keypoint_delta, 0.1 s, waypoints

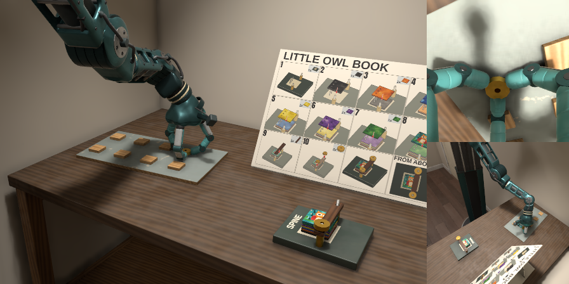R -63 473 1029, 0 100 0, -96 0 -26, 22, tips 0 -20 135, 16 9 136, -17 10 136. Base. Camera 1330, 1 39 92, 100 -2 0

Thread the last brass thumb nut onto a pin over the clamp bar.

R501498500484500496511500504t500502499i496497498m505497498 B500500500
